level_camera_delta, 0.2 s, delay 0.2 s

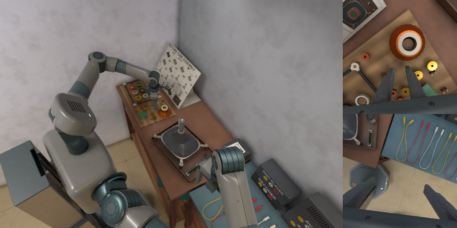R 160 765 269, 0 100 0, 63 0 -78, 128. L -95 1102 1008, -1 100 0, 0 0 -100, 30. Base. Camera 1144, 1 76 65, 100 -2 0

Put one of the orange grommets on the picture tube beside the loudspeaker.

R500500500 L511481521500507500500 B500500500
